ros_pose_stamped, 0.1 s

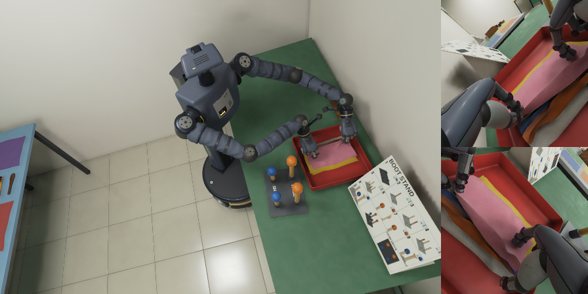R 537 146 43, -16 13 -98, 88 -44 -19, 66, tips 15 6 124, 24 87 125, 6 88 125, -10 40 66, -21 39 59. L 665 276 57, 14 -10 -98, -60 79 -17, 0, tips 15 -37 126, 24 -49 125, 8 -50 127, -10 -43 56, -22 -42 51. Base. Camera 889 -601 1489, -46 29 -84, 76 61 -21
right_pose: {position: {x: 0.5374, y: 0.1458, z: 0.0432}, orientation: {x: -0.846, y: -0.523, z: 0.033, w: 0.095}}
right_gripper: {position: 0.0664}
right_thumb: {thumb_x: 0.0149, thumb_y: 0.0060, thumb_z: 0.1241}
right_index: {index_x: 0.0235, index_y: 0.0872, index_z: 0.1253}
right_middle: {middle_x: 0.0060, middle_y: 0.0876, middle_z: 0.1254}
right_ring: {ring_x: -0.0102, ring_y: 0.0402, ring_z: 0.0659}
right_little: {little_x: -0.0215, little_y: 0.0390, little_z: 0.0593}
left_pose: {position: {x: 0.6654, y: 0.2763, z: 0.0570}, orientation: {x: -0.320, y: 0.944, z: -0.072, w: 0.048}}
left_gripper: {position: 0.0000}
left_thumb: {thumb_x: 0.0154, thumb_y: -0.0372, thumb_z: 0.1260}
left_index: {index_x: 0.0238, index_y: -0.0488, index_z: 0.1253}
left_middle: {middle_x: 0.0085, middle_y: -0.0502, middle_z: 0.1269}
left_ring: {ring_x: -0.0099, ring_y: -0.0430, ring_z: 0.0557}
left_little: {little_x: -0.0221, little_y: -0.0418, little_z: 0.0509}
base: {forward: 0.0000, left: 0.0000, turn_left: 0.000}

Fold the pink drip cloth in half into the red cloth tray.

right_pose: {position: {x: 0.5351, y: 0.1488, z: 0.0422}, orientation: {x: -0.846, y: -0.522, z: 0.035, w: 0.099}}
right_gripper: {position: 0.0659}
right_thumb: {thumb_x: 0.0150, thumb_y: 0.0067, thumb_z: 0.1239}
right_index: {index_x: 0.0235, index_y: 0.0871, index_z: 0.1252}
right_middle: {middle_x: 0.0060, middle_y: 0.0878, middle_z: 0.1254}
right_ring: {ring_x: -0.0103, ring_y: 0.0402, ring_z: 0.0661}
right_little: {little_x: -0.0208, little_y: 0.0394, little_z: 0.0591}
left_thumb: {thumb_x: 0.0171, thumb_y: -0.0602, thumb_z: 0.1176}
left_index: {index_x: 0.0209, index_y: -0.0391, index_z: 0.1214}
left_middle: {middle_x: 0.0055, middle_y: -0.0392, middle_z: 0.1210}
left_ring: {ring_x: -0.0100, ring_y: -0.0427, ring_z: 0.0559}
left_little: {little_x: -0.0218, little_y: -0.0419, little_z: 0.0509}
base: {forward: 0.0002, left: 0.0000, turn_left: 0.000}
